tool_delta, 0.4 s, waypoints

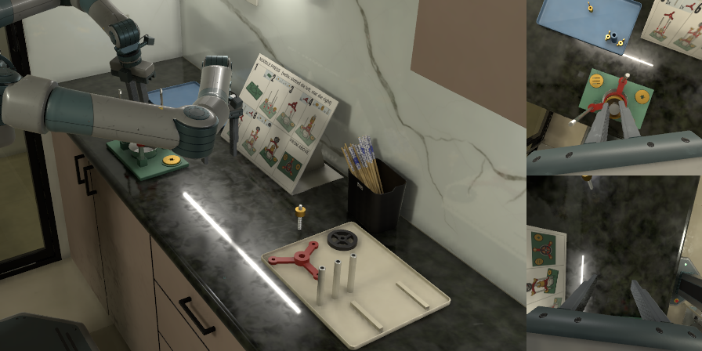R -111 1005 1755, 0 100 0, -86 0 -50, 79. L -358 973 1975, 8 98 15, 88 0 -48, 23. Base. Camera 1140, 1 52 85, 100 -1 0

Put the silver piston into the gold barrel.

R500500500 L500500501500500500514 B500500500
